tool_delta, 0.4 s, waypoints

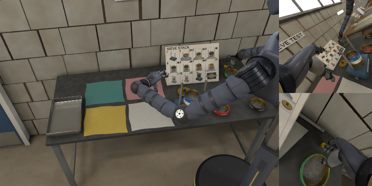R 704 1267 1619, 0 100 -1, -13 1 99, 26, tips 15 26 124, 21 67 125, 4 67 125, -13 68 122, -27 70 109. L 102 993 1120, 38 82 43, -54 57 -61, 96, tips 15 12 123, 21 -106 124, 4 -106 125, -13 -107 122, -28 -104 102. Base. Camera 1324, -2 69 72, 100 3 0

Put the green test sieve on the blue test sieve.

R501499527499500500501t500500500l500499500 L500500500500500500500 B500500500
